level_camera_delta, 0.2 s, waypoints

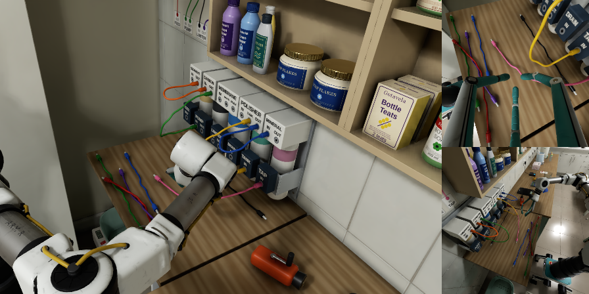R -43 655 785, -5 82 58, 93 25 -27, 30, tips 0 -21 199, 18 11 199, -18 11 200. Base. Camera 780, 4 54 84, 100 -8 0

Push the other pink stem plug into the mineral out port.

R468512534501474496499t500501499i500500500m500500500 B500500500
